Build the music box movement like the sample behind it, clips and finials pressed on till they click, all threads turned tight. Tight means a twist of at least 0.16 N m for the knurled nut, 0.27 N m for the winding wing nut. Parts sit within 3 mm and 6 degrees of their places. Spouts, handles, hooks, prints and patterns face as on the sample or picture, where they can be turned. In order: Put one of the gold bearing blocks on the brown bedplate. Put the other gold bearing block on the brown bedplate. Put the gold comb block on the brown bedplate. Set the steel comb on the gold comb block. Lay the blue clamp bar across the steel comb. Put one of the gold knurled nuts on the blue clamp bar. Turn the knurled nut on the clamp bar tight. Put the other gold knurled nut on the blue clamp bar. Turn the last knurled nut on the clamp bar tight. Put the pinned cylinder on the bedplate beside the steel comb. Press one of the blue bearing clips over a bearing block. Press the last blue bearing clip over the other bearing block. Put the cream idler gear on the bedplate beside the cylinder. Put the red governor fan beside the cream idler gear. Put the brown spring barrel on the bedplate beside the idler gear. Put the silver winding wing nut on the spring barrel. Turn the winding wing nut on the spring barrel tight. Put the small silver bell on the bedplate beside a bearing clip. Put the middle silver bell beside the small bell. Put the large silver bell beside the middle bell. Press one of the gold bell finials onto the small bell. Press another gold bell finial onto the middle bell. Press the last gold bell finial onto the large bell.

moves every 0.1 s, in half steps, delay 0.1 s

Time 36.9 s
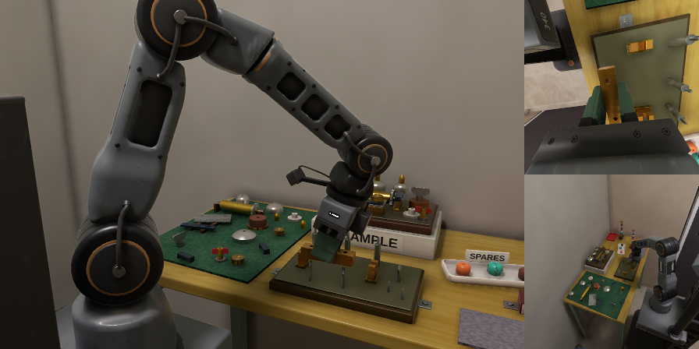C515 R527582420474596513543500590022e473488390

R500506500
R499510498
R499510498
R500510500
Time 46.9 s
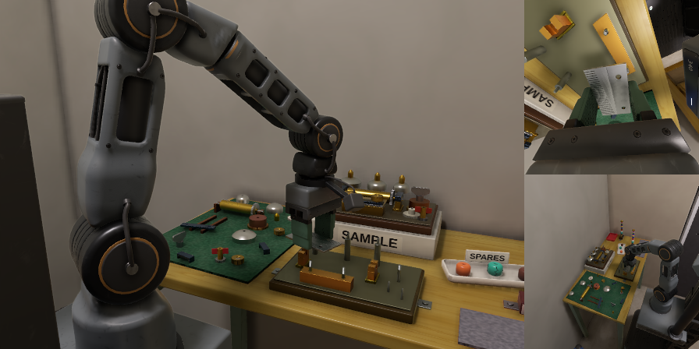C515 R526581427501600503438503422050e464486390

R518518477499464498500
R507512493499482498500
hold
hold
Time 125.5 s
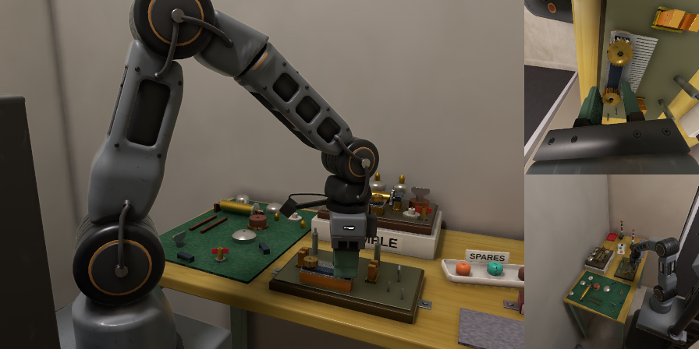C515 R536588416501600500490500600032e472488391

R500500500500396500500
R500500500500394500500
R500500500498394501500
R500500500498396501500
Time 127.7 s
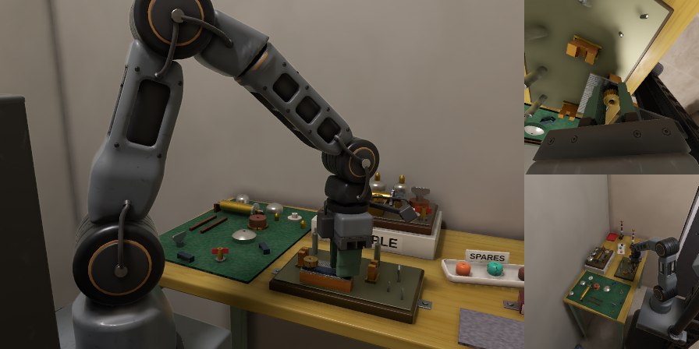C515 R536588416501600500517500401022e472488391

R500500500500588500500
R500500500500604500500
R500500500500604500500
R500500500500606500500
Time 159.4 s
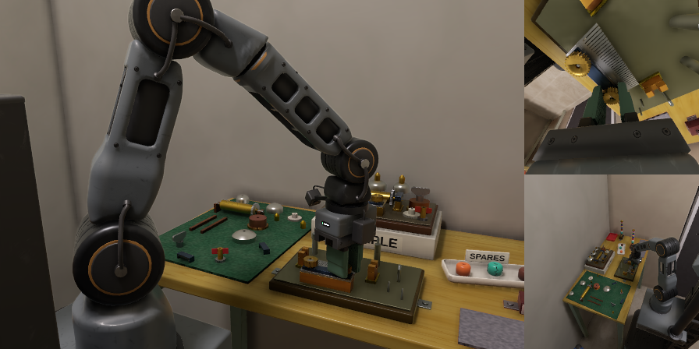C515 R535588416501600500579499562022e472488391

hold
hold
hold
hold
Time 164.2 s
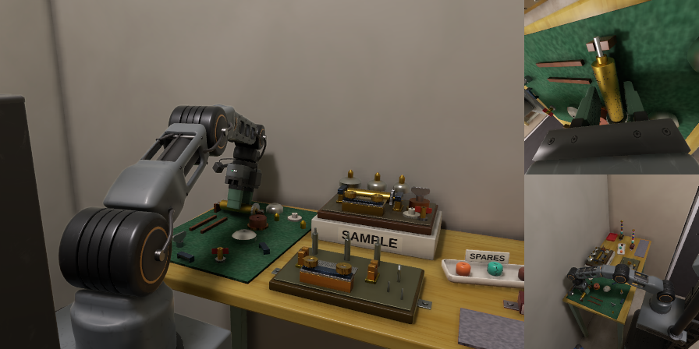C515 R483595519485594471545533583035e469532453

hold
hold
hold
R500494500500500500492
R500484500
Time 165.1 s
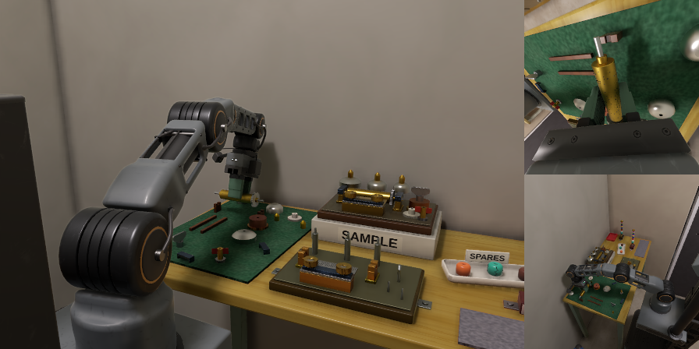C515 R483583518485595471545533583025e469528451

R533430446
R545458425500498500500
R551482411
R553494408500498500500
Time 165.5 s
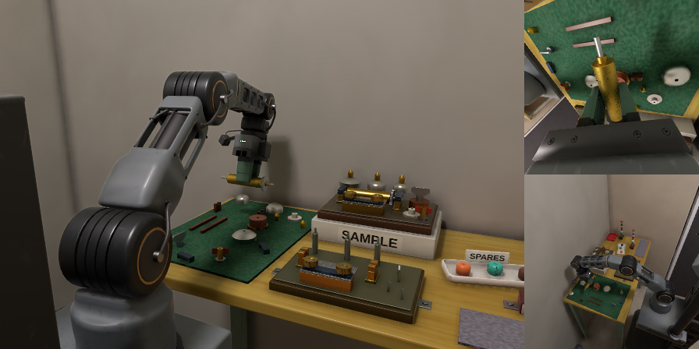C515 R492573503485595471544532584025e471512439

R554498409
R555498407498498501500
R555498407
R556498408
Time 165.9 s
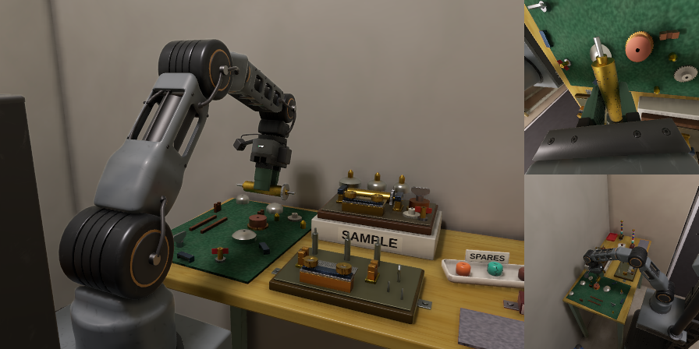C515 R504573483485594471543533584025e474502426

R556498408500498500500
R554498409
R553498408
R555498407499498498500
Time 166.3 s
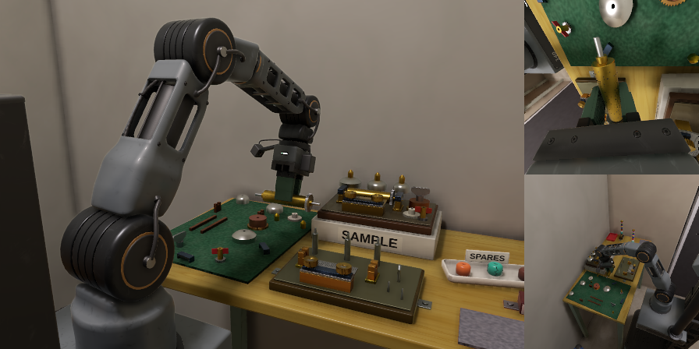C515 R515573463485595471543533584025e475496415

R556498408
R555498411
R554504409500498500500
R554512409
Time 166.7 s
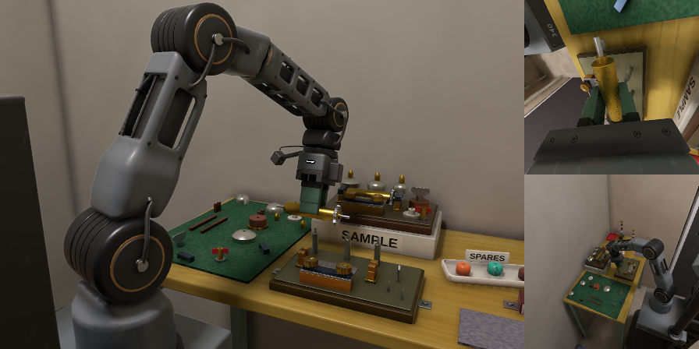C515 R527574443486595471542532585025e477493406

R546528424
R532550449497498499500
R519554474
R508540490
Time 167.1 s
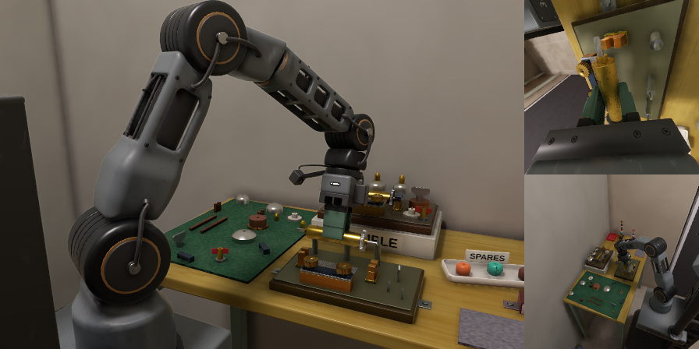C515 R535583431486594470541533585025e481494404

R501522497
R500510500
hold
hold
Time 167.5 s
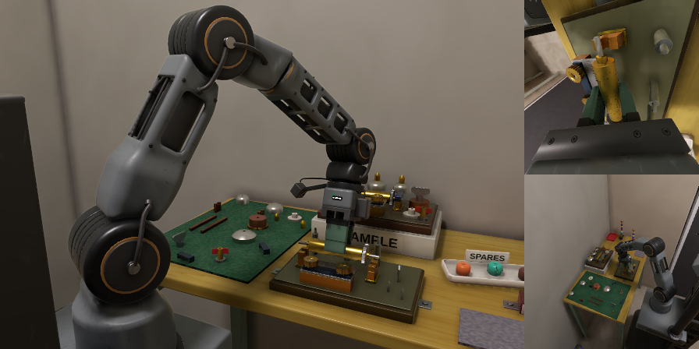C515 R535586431486594470541533585025e483495405

hold
R500500500
R500504500
R500508500
R501510502
R501508502
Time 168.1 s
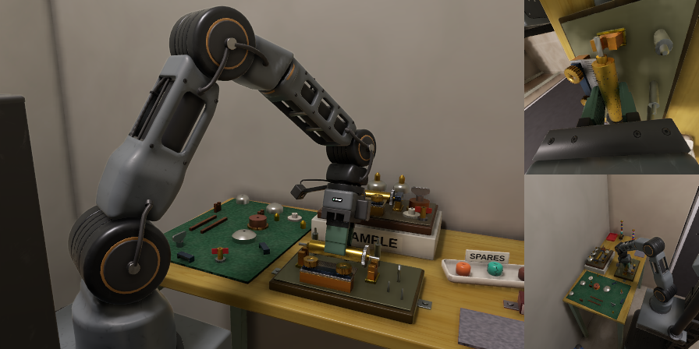C515 R535587431486594470541533585025e483495405

R500508500
R500510500
R500510500
R500510500
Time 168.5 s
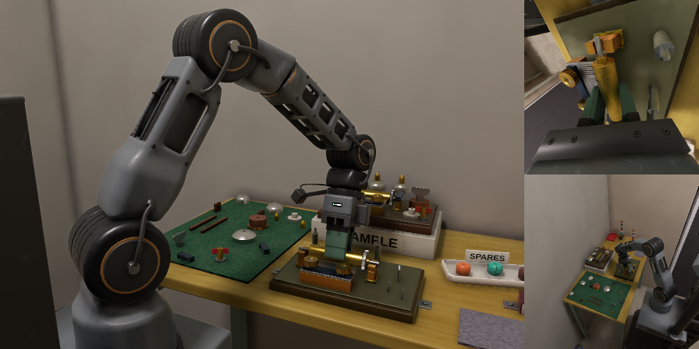C515 R535590431486594470541533585025e484496406

R500508500
R500506500
hold
hold
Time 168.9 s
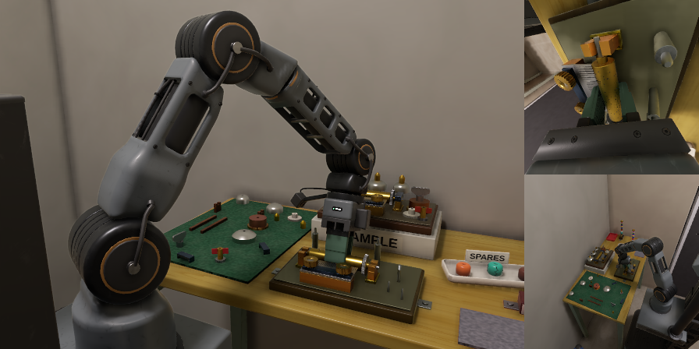C515 R535591431487594470541533585025e485496406

R498502501501500502510
R498500501501500502508
hold
hold
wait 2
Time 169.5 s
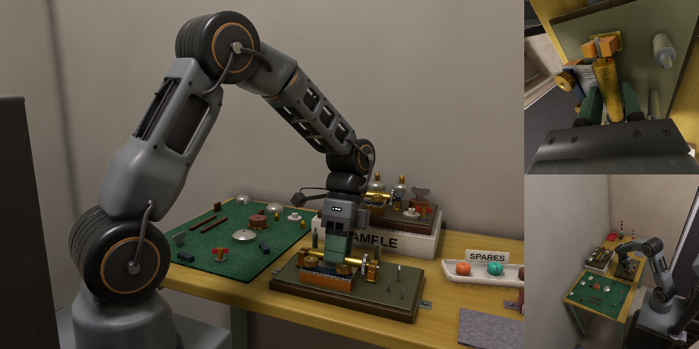C515 R535591431486594470540533585033e485496406

hold
hold
R502488499
R500474500500500500518
R496452505503496501500
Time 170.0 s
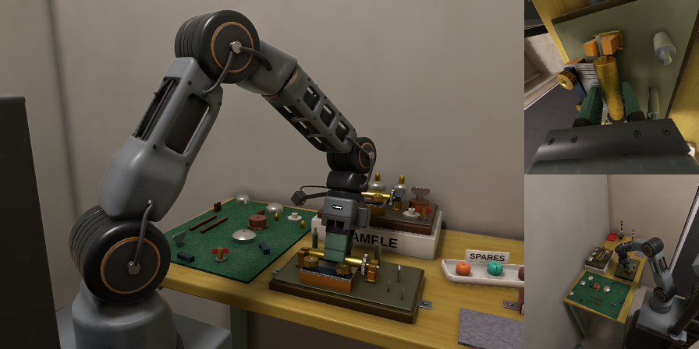C515 R535588431486594470540533585033e484495405

R487434513507490500500
R465436534512480500500
R441452553515470502500
R428474566517466501500
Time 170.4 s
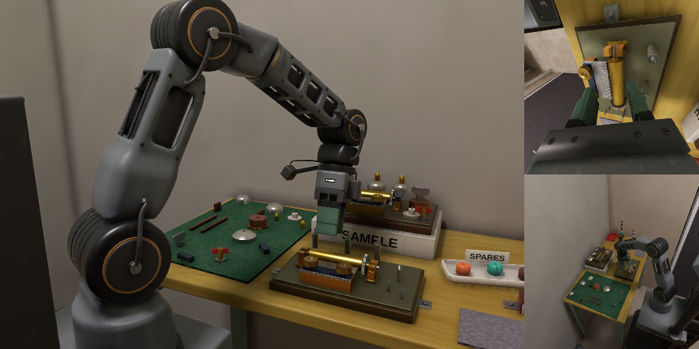C515 R528576438489597476527526593051e474491402

R423492570517466501500
R419500574517466501500
R421506573517466501500
R425522568518466498500
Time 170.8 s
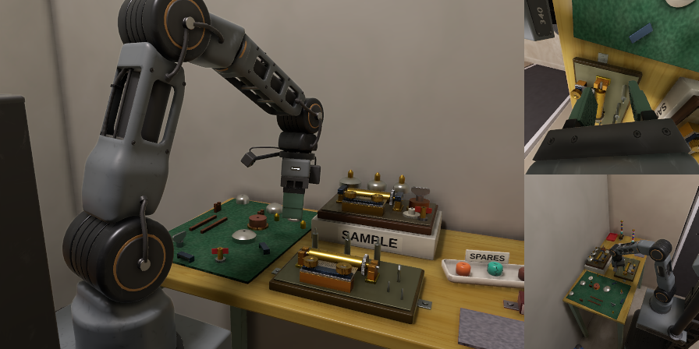C515 R511575453494599486503514599051e466488401

R432542561517466497500
R456560542517466497500
R479570523515468498500
R494558509512474497500
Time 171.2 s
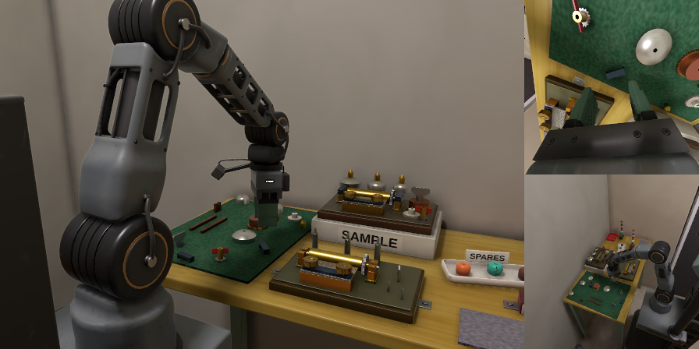C515 R500586462499600497478503597051e465489405

R499536503508484497500
R500516500503492498500
R502506499502498499500
hold
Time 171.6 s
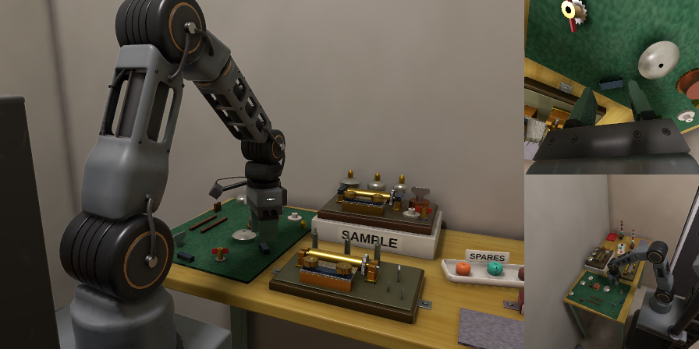C515 R500591463501600500470500595051e465489406

hold
R500506500
R500514500
R500526500
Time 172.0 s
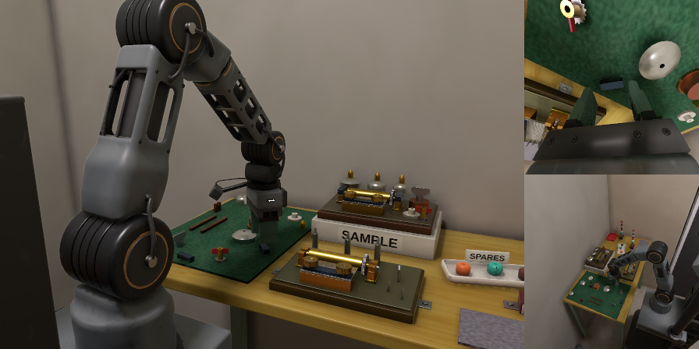C515 R500593463501600501470500596051e466490407

R500534500
R500530500
R500518500500500500480
R500508500
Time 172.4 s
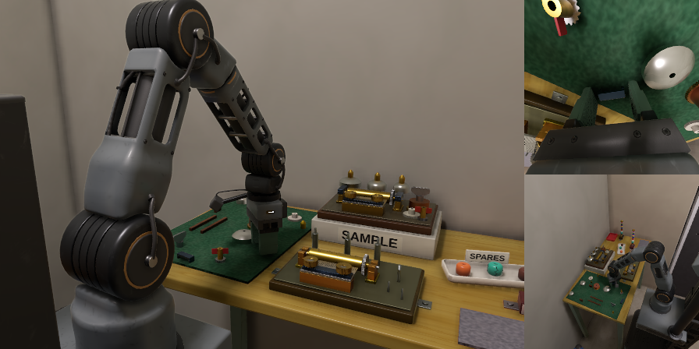C515 R500599463500600500470500596051e468491410

hold
hold
hold
hold
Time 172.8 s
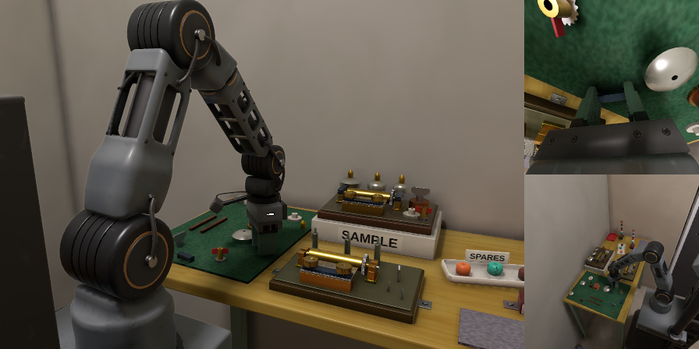C515 R500599463500600500470500596038e468491410

R500498500
R500488500500500500490
R500476500
R502452499500508500500
R507434493500518500500
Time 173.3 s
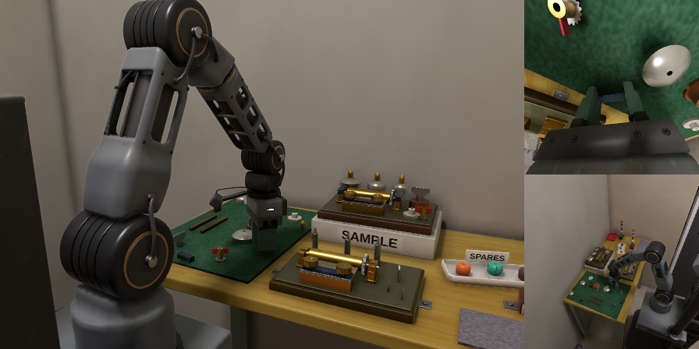C515 R501594463501600500472500596038e466490407

R525432468500534500500
R543444445500546500500
R556466427498552501500
R561490421498552501500
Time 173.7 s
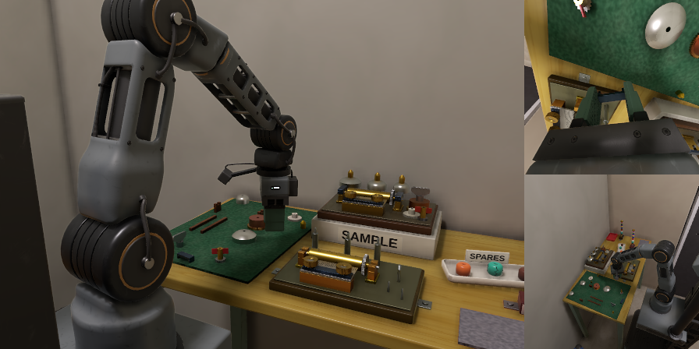C515 R509582452500600501503499600038e463487397

R559506425500554500500
R549512439499552498500
R531518459497538499500
R516520480497524499500
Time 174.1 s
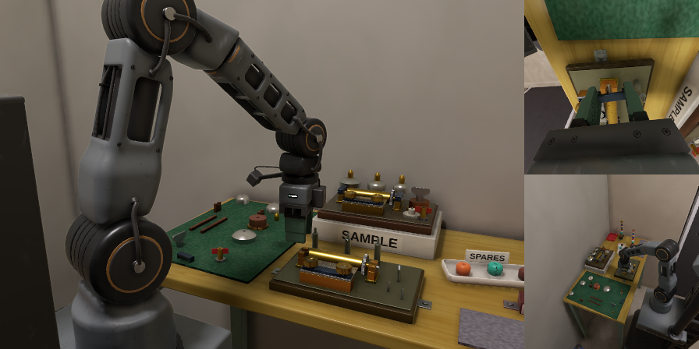C515 R519584439500600500538500593038e465487394

R507514493500512500500
hold
R500500500
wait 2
R500504500
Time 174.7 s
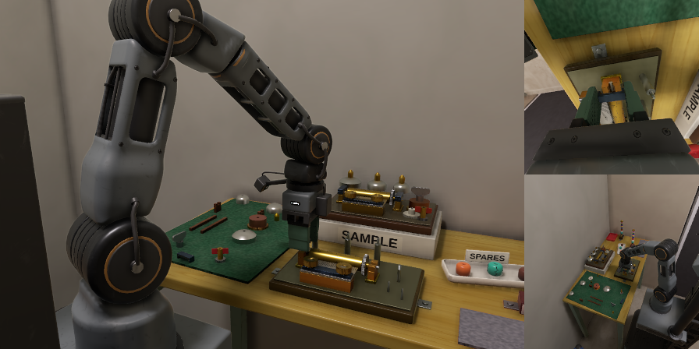C515 R520585438500600500543500590038e466487395

R500508500
R500510500
R500510500
R499510498
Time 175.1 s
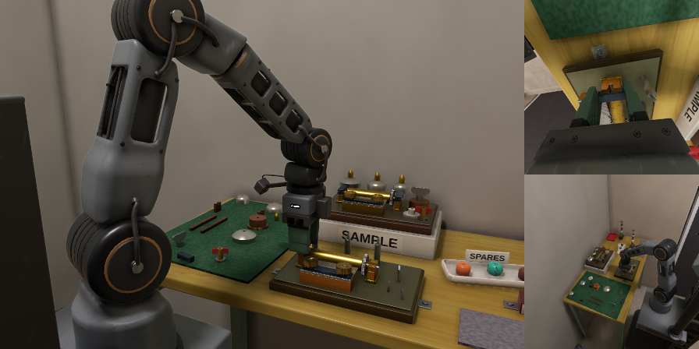C515 R520587438500600500543500591038e467487396

R499510498
R500508500
R500508500
hold
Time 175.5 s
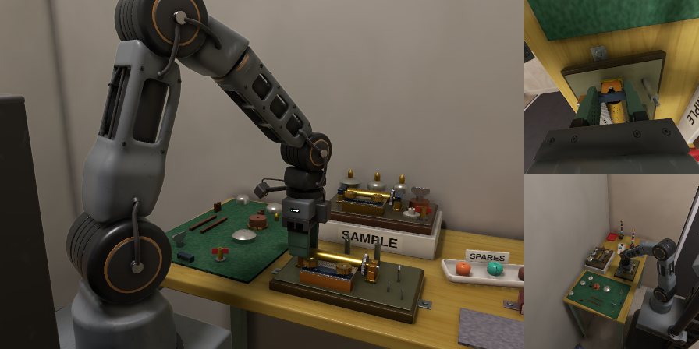C515 R520589438500600500543499591038e468488396

R500506500
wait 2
R500510500
R500514500
R500518500
R500522500
R500528500
R500532500
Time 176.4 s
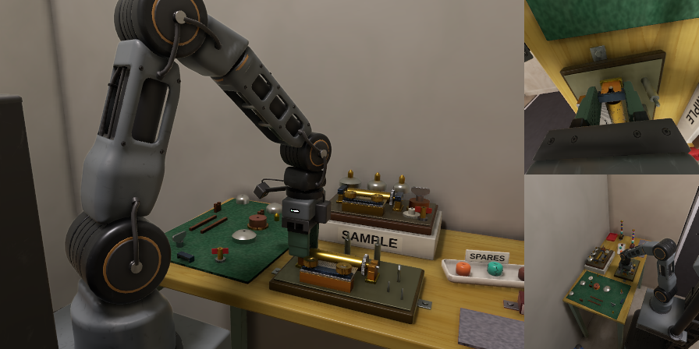C515 R520589438501600501543499591038e468488396

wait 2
R500532500
R500530500
R500520500
R500510500
R500506500
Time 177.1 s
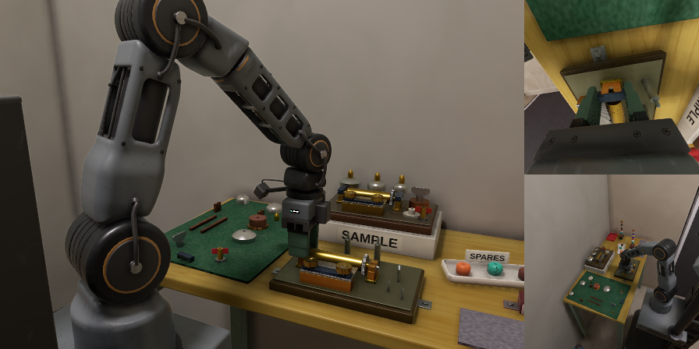C515 R520589438500600500543499591038e468488396

hold
hold
R500504500500500500510
R500502500500500500508
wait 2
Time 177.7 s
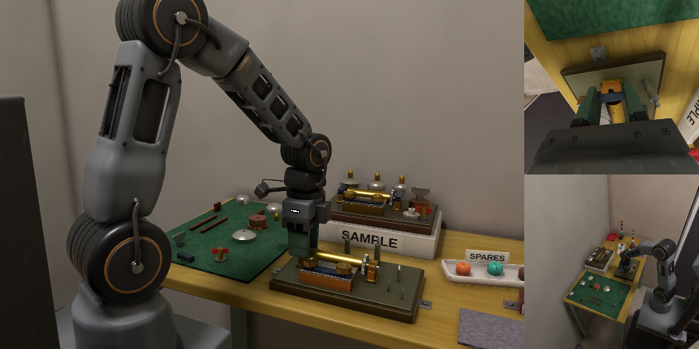C515 R520589438500600500543500591042e468488396

hold
hold
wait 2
R500488500
R497476499500498500505
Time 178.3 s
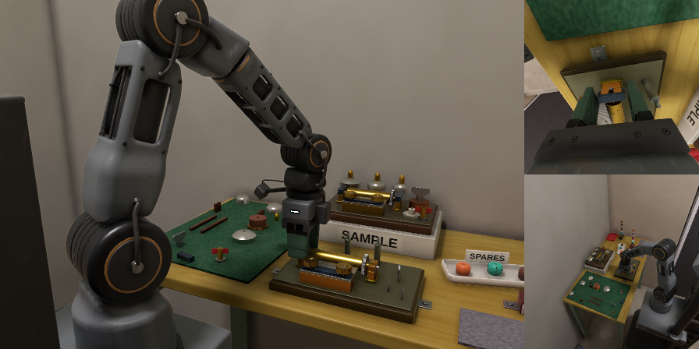C515 R520588438500600500543500591046e467487396

R488458503500492500500
R471448506500482500500
R440458514500466500500
R414478521500454500500
